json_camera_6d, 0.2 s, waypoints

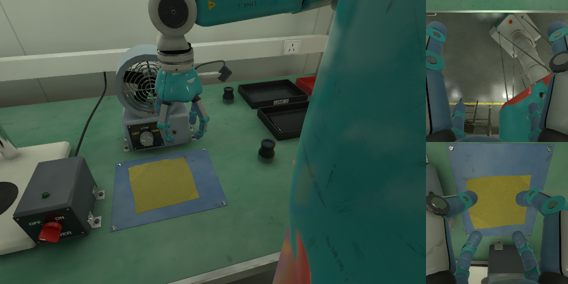R -63 -29 468, -1 79 61, -49 53 -69, 61, tips 0 -37 123, 36 0 123, 0 37 123, -37 0 123. L -224 -146 -12, 0 79 61, 50 -53 68, 126, tips 0 73 123, 73 0 123, 0 -73 123, -73 0 123. Camera 409, 0 -79 -62
{"right": {"position": [-0.063, -0.029, 0.468], "rotation": [0.870, 0.308, -0.384, -0.492, 0.528, -0.692], "gripper": 0.061, "thumb": [0.000, -0.037, 0.123], "index": [0.036, 0.000, 0.123], "middle": [0.000, 0.037, 0.123], "ring": [-0.037, 0.000, 0.123]}, "left": {"position": [-0.224, -0.146, -0.012], "rotation": [-0.867, -0.306, 0.393, 0.498, -0.534, 0.684], "gripper": 0.126, "thumb": [0.000, 0.073, 0.123], "index": [0.073, 0.000, 0.123], "middle": [0.000, -0.073, 0.123], "ring": [-0.073, 0.000, 0.123]}}

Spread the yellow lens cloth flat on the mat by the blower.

{"right": {"position": [-0.036, -0.044, 0.461], "rotation": [0.871, 0.305, -0.386, -0.492, 0.527, -0.693], "gripper": 0.070, "thumb": [0.000, -0.040, 0.123], "index": [0.039, 0.000, 0.123], "middle": [0.000, 0.040, 0.123], "ring": [-0.040, 0.000, 0.123]}, "left": {"position": [-0.224, -0.146, -0.012], "rotation": [-0.867, -0.307, 0.392, 0.498, -0.534, 0.684], "gripper": 0.126, "thumb": [0.000, 0.073, 0.123], "index": [0.073, 0.000, 0.123], "middle": [0.000, -0.073, 0.123], "ring": [-0.073, 0.000, 0.123]}}
